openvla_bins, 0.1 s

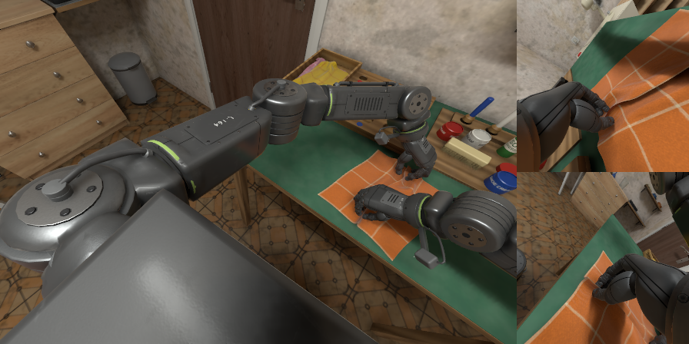R 250 98 491, 3 44 90, -72 -61 33, 2, tips 15 32 105, 17 45 105, 3 48 105, -10 53 102, -23 54 92. L 390 1 552, 7 51 86, -72 -56 40, 12, tips 16 -31 105, 18 -55 108, 4 -56 106, -10 -57 102, -26 -71 93. Base. Head 34 57. Camera 1280, 0 -54 -84

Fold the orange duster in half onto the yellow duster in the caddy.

128 128 128 128 128 128 2 128 128 128 128 128 128 128 128 128 128 128 128 128 128 128 128 128 128 128 128 128 1 128 128 128 128 128 128 128 128 128 128 128 128 128 128 128 128 128 128 128 128
